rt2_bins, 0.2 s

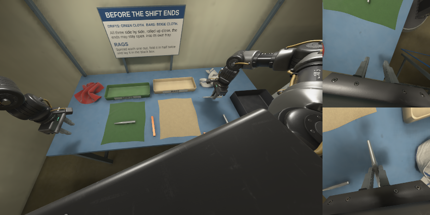R 413 -564 59, 1 0 -100, 93 -36 1, 15. L 493 328 141, 0 0 -100, -95 30 0, 40. Base. Head -23 57. Camera 114 -28 669, 50 -21 -84, -39 -92 0

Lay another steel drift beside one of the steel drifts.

0 125 161 136 128 128 129 237 128 128 128 128 128 128 162 128 128 128 128 128
